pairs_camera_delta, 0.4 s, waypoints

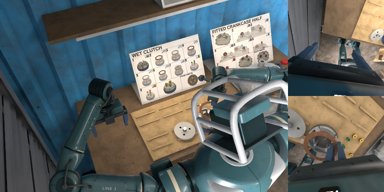R 352 32 1313, 10 60 79, 44 -74 50, 11. L -125 119 982, 6 68 73, 92 -32 22, 110. Base. Camera 1126, -6 -68 -73

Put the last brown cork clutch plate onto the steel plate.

R: position x=+1 y=+6 z=+7 rotation rx=-0.1 ry=+0.1 rz=-0.1 grip=-11 | L: position x=+0 y=+0 z=+0 rotation rx=-0.3 ry=-0.3 rz=+0.2 | base forward=-1 left=+0 turn_left=+0.0
